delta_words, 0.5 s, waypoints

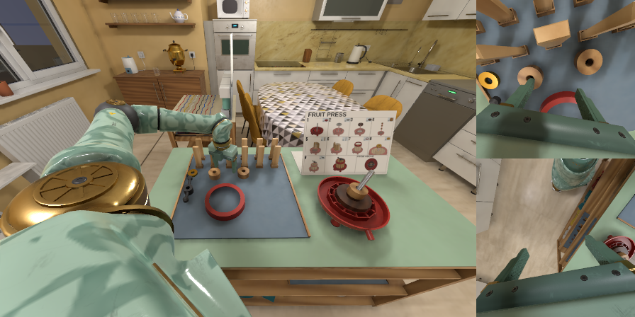R 414 186 -91, 0 100 0, -65 0 76, 110. L -58 481 514, 4 100 3, 90 -2 -43, 79. Base. Head 50 40. Camera 565, 0 64 77, 100 0 0

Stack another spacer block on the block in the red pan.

R right 0 tipaway 0 L left 54 down 19 away 16 tipnear 2 ccw 3 tipleft 2 B500500500
